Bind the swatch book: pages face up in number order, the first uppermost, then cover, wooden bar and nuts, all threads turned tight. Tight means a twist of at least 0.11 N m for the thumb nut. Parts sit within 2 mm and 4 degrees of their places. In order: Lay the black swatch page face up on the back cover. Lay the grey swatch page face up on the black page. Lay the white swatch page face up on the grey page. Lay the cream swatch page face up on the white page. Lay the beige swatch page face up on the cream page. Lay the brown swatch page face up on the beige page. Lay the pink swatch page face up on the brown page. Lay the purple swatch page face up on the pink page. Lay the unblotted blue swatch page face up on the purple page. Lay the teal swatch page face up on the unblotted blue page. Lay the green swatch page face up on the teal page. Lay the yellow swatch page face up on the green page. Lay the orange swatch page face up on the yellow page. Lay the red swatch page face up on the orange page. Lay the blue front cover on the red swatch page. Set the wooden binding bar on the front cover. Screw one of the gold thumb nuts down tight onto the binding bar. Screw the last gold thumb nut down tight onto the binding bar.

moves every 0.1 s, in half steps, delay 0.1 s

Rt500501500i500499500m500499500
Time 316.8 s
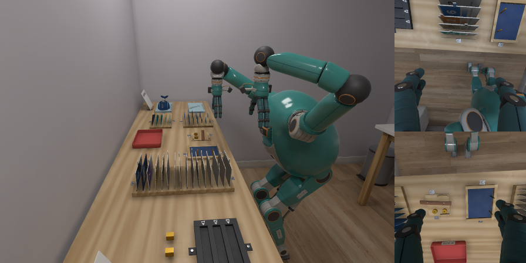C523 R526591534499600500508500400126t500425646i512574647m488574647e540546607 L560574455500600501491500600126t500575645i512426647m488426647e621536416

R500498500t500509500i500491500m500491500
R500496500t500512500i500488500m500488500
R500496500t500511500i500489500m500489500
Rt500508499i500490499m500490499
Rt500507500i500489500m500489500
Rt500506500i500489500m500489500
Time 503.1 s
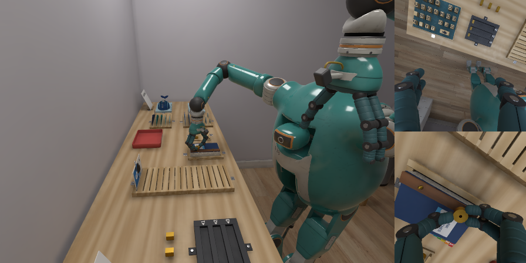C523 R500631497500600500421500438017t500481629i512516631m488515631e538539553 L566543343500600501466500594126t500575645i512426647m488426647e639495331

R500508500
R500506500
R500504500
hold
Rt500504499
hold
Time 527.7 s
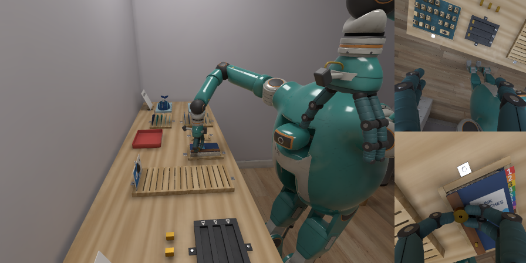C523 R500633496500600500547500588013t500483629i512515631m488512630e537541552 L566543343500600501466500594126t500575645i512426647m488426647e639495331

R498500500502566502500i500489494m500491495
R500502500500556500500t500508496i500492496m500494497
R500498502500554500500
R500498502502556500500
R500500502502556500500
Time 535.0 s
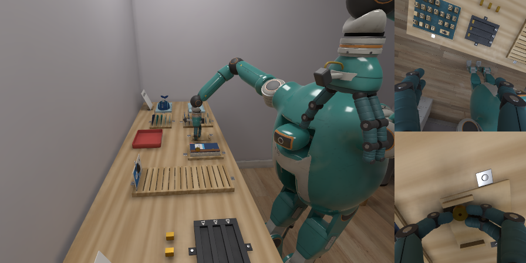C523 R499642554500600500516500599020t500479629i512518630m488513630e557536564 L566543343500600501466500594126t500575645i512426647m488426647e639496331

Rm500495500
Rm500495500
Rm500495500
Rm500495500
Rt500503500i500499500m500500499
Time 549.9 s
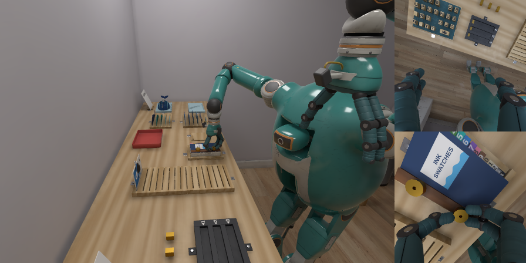C523 R520632498500600500587500550016t500482629i512516630m488514630e547542560 L566543343500600500466500594126t500575645i512426647m488426647e639496331

R498500502500614502500
R498500502500614500500
R499500504502614500500
R500500502502612500500
R500500502502612500500
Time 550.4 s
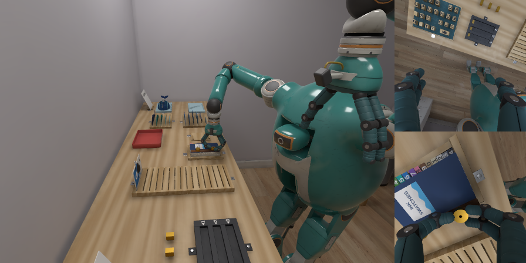C523 R520632498500600500585500448016t500482629i512516630m488514630e547541560 L566543343500600501466500594126t500575645i512426647m488426647e639496331

R500500502502614500500t500503498i500496498m500496498
R499500504502614500500t500501499i500498499m500499499
R500500502502604500500t500499500i500501500m500501500
R500500502500566500500t500498500i500502500m500502500
Rt500497500i500504500m500503500
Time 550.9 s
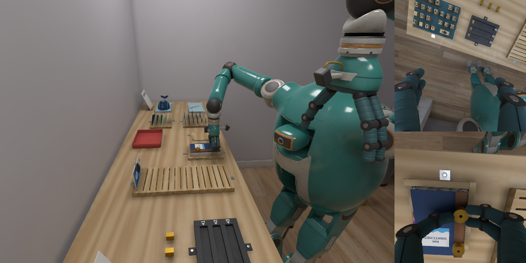C523 R520632498500600500509500400018t500481629i512517631m488516630e548541560 L566543343500600501466500594126t500575645i512426647m488426647e639496331

Rt500497500m500503500
Rt500498500
R500500500500492500500m500503500
R500500500500452500500
R500500498500410500500t500500501
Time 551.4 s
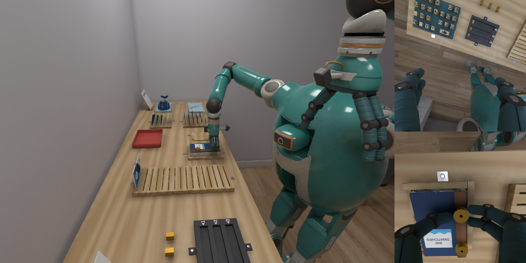C523 R520632498500600500523500403025t500478629i512521631m488520630e548541560 L566543343500600501466500594126t500575645i512426647m488426647e639496331

R500498498498392500500
R500498498498388500500e498494498
R500498498498386500500
R500498498498386500500
R502502498500388500500
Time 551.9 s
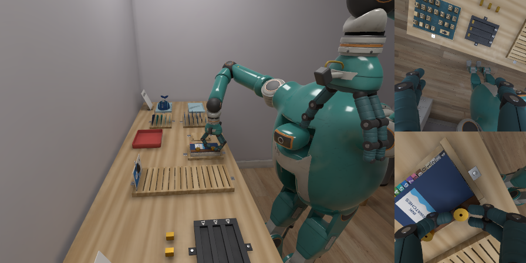C523 R520632498500600500596500473025t500478630i512521631m488520631e547541560 L566543343500600501466500594126t500575645i512426647m488426647e639495331

R500498498500388500500
R502498498498388500500
R502500498498386500500
R502500500498386500500
R502500500498388498500
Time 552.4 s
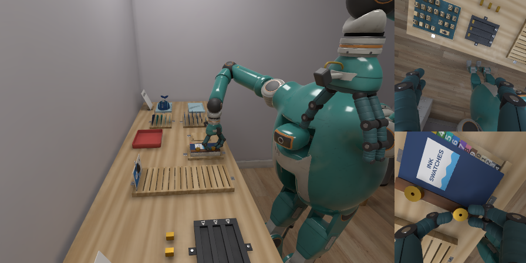C523 R520632498500600500570500572025t500478630i512521631m488520631e547541560 L566543343500600501466500594126t500575645i512426647m488426647e639495331

R502500500500388500500
R502500500498386500500e499494496
R500500502498388500500
R500500502498388500500
R502498502500388500500
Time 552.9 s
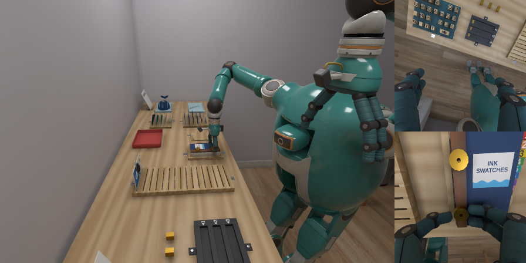C523 R521632498500600500471500596025t500478630i512521631m488520631e548540560 L566543343500600501466500594126t500575645i512426647m488426647e639496331

R502500502498386500500
R500500502498386500500
R500500502500388500500
R500502502500388500500
R498502502498386498500t500505500i500496500m500496500
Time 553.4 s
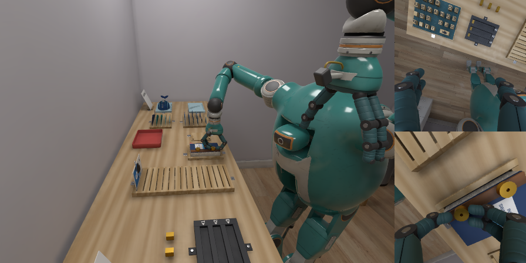C523 R521632498499600500402499520025t500478630i512521631m488520631e548540560 L566543343500600501466500594126t500575645i512426647m488426647e639496331

R498502502498388498500i500495500m500495500
R498502500498388500500t500505500i500495500m500495500
R498502500498386500500t500503500i500500499m500495500
R498500500498402500500t500499499i500499499m500500499
R500500500500482500500t500501498i500497499m500498499e498494498
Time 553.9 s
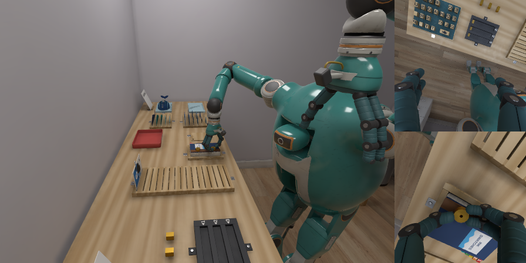C523 R520632498500600500432500426017t500482630i512517630m488516631e548541560 L566543343500600501466500594126t500575645i512426647m488426647e639496331

R502502500502568500500t500504496i500495498m500496497
R502500500502606500500t500503498i500497499m500497499
R502500500502612500500i500497499
R502500500502614500500t500503499m500496499
R502500500502614500500t500504498i500496498m500496498
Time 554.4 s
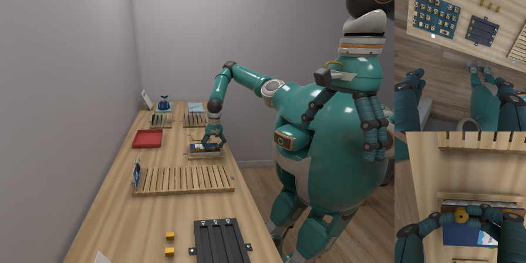C523 R520632498500600500400500504016t500483629i512516630m488516630e547540560 L566543343500600501466500594126t500575645i512426647m488426647e639496331

R502500500502612500500
R502500500500612500500m500496498
R502500500500614500500
R502500500502614500500
R502500498502614500500
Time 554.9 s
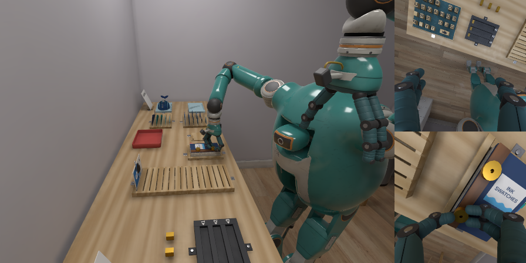C523 R520632498500600500456500590016t500483629i512516630m488515630e547541560 L566543343500600501466500594126t500575645i512426647m488426647e639496331

R500500498502614500500i500496498
R500500500502612500500e496494497
R500500500502612500500
R500500498502614502500t500505498i500495498m500495498
R500500498500614502500
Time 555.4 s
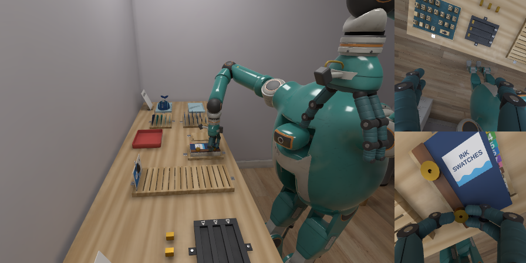C523 R520633498500600501558500581016t500483628i512516630m488515630e547541560 L566543343500600501466500594126t500575645i512426647m488426647e639495331

R500500500500612500500
R500500500500612500500
R498500500502614500500
R498500500502614500500
R498500500502612502500
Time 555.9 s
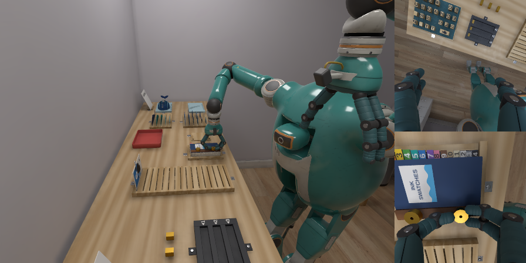C523 R520632498500600500599500487016t500483629i512516630m488515630e547541560 L566543343500600501466500594126t500575645i512426647m488426647e639495331

R498500502502612502500
R498500502502612500500
R498500502502614500500t500504499i500496498m500496498
R500500502502614500500t500501499i500499499m500499499e500494498
R500500502502598500500t500499500i500501500m500501500
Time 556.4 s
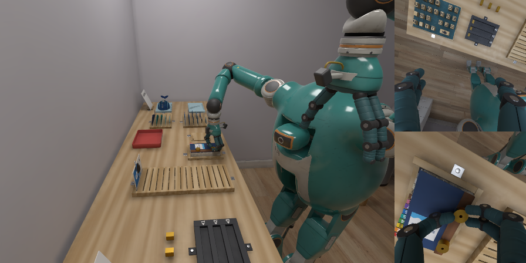C523 R520632498500600500536500407016t500483629i512516630m488515630e547541560 L566543343500600500466500594126t500575645i512426647m488426647e639496331

R500500500500518500500t500498500i500502500m500502500
R498498500498432502500t500497500i500504500m500504500
R500500500498394500500t500497500
R500500498500388500500i500502500m500502500
R500498498500388500500t500499500m500502500
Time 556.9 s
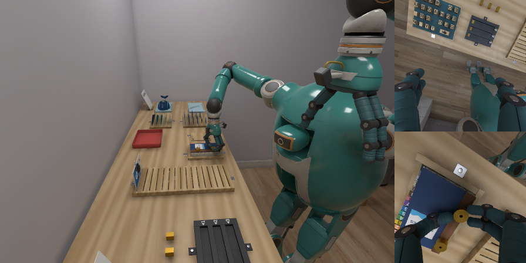C523 R520632498500600500576500435023t500479629i512520630m488519630e547541560 L566543343500600501466500594126t500575645i512426647m488426647e639497331

R500498498500386500500
R500498498498386500500
R502500498498388498500i500501501
R502500500500388500500
R502500500498386500500e499494496
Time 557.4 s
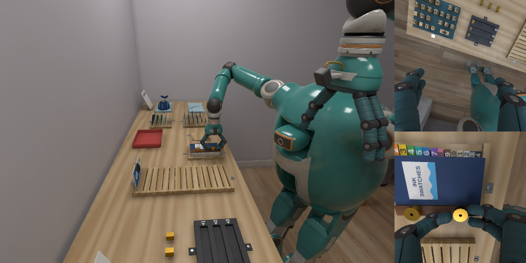C523 R520632498500600500593500536025t500478629i512520631m488520630e547541560 L566543343500600501466500594126t500575645i512426647m488426647e639497331

R502500500498386500500t500500501 Le502494502
R500500498498388500500
R502500500500388500500
R504502503500388498500
R502500500498388500500
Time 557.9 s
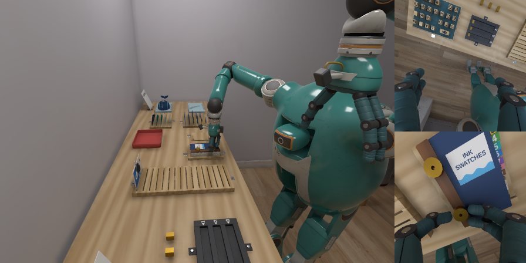C523 R521632498500600500513500599025t500478630i512520631m488520630e547540560 L566543343500600500466500594126t500575645i512426647m488426647e639496331

R500500500498386500500
R502500502498386500500
R502500502498388498500
R500500502500388500500
R498500502498388500500
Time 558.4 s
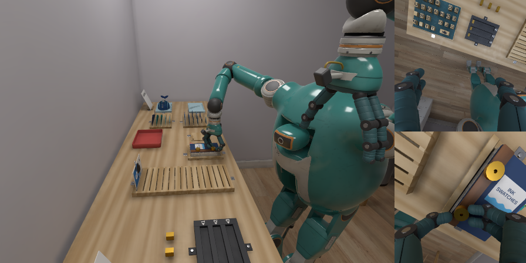C523 R521632498500600500419500559025t500478630i512520631m488520630e548540560 L566543343500600501466500594126t500575645i512426647m488426647e639496331

R500500502498386500500
R500502502498386500500
R498502502500388500500
R498502502500388500500t500504500i500495500m500496501
R498502500498386500500t500505500e497494495
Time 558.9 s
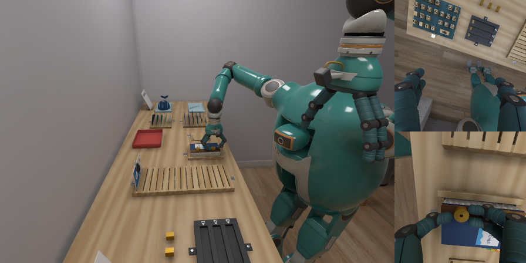C523 R520632499499600500410500457024t500479630i512520631m488520630e548541560 L566543343500600501466500594126t500575645i512426647m488426647e639496331

R498500500498394498500t500505500i500495500m500495501
R498498500500436500500t500504500i500500499m500495500
R502500500500478500500t500498499m500494499
Rt500499499i500499499m500499499
Rt500501498i500496499m500497498
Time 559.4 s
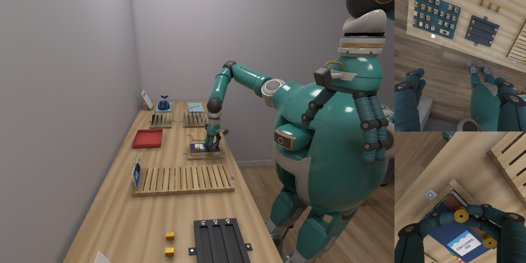C523 R520632498500600500442500418018t500481630i512518631m488515632e547540560 L566543343500600501466500594126t500575645i512426647m488426647e639496331

R500500500500508500500t500504498i500495499m500497498
R502500500500548500500i500496499
R502500500502590500500
R502500500502610500500t500504498i500496498m500496498
R502500500502614500500i500495498
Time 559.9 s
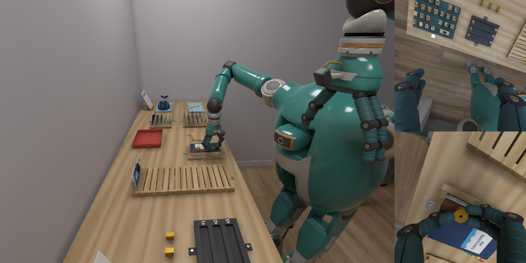C523 R520632498500600500407500463016t500482629i512516631m488515631e547540560 L566543343500600501466500594126t500575645i512426647m488426647e639496331

R502500500502612500500t500505498m500495498
R502500500502612500500t500505497i500494497m500494497
R502500500500614500500
R502500498500614500500
R502500498502612500500m500495497
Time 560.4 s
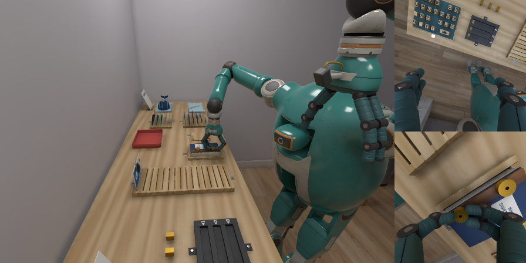C523 R520633498500600500423500564016t500482629i512516630m488514631e548541560 L566543343500600501466500594126t500575645i512426647m488426647e639496331

R502500498502612500500
R500500498502614500500
R500500498502614500500e496498497
R500500498502612500500
R500500498500612502500
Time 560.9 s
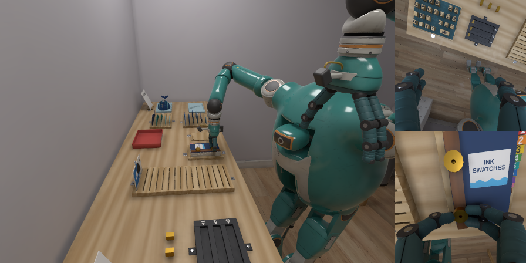C523 R520633498500600500519499598016t500482629i512516630m488514631e547541560 L566543343500600501466500594126t500575645i512426647m488426647e639496331

R500500498500614502500
R498500498502614500500
R498500500502612500500
R498498500502612500500
R498498500502614502500
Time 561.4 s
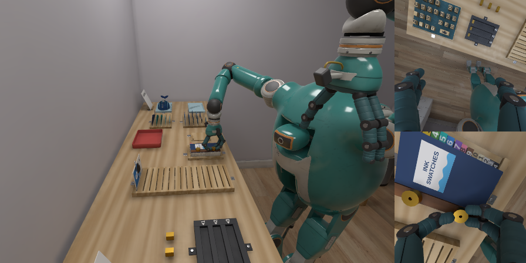C523 R520633498500600500595500530016t500482629i512516630m488514631e547542560 L566543343500600501466500594126t500575645i512426647m488426647e639496331

R498500500502614502500
R498500502500612502500e501492496
R498500502500612500500 Le500500500
R498498502502614500500
R499500504502614500500t500504499i500496498m500496498
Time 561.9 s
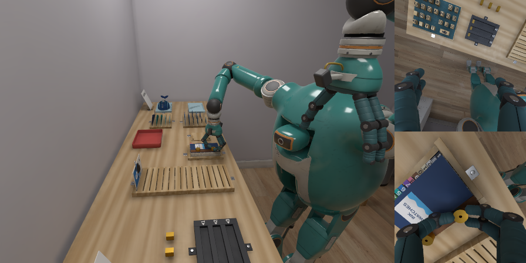C523 R519632498500600500572500431016t500482629i512516630m488514631e547540560 L566543343500600500466499594126t500575645i512426647m488426647e640496331

R503502505502614500500t500501499i500498499m500499499
R502498502502598500500t500499500i500501500m500501500
R500500500500518500500t500498500i500502500m500502500
R500500500500432500500t500497500i500504500m500503500
R500498498498394500500t500497500
